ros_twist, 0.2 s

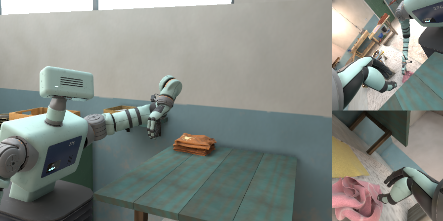R 510 -186 482, 44 22 -87, 78 38 50, 31, tips 13 18 105, 18 61 105, 3 61 105. L 478 126 1043, 0 0 -100, 7 100 0, 19, tips 13 -23 105, 18 -55 105, 3 -55 105. Base. Camera 944 -900 1324, -38 91 -16, 92 39 3

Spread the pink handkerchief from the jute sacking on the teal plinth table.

right_twist: {linear: {x: 0.011, y: 0.003, z: -0.060}, angular: {x: 0.12, y: -0.23, z: 0.10}}
right_gripper: {position: 0.030}
right_thumb: {thumb_x: 0.000, thumb_y: 0.000, thumb_z: 0.000}
right_index: {index_x: 0.000, index_y: 0.000, index_z: 0.000}
right_middle: {middle_x: 0.000, middle_y: 0.000, middle_z: 0.000}
left_twist: {linear: {x: 0.000, y: 0.000, z: 0.000}, angular: {x: 0.00, y: 0.00, z: 0.00}}
left_gripper: {position: 0.019}
left_thumb: {thumb_x: 0.000, thumb_y: 0.000, thumb_z: 0.000}
left_index: {index_x: 0.000, index_y: 0.000, index_z: 0.000}
left_middle: {middle_x: 0.000, middle_y: 0.000, middle_z: 0.000}
cmd_vel: {linear: {x: 0.000, y: 0.000}, angular: {z: 0.00}}
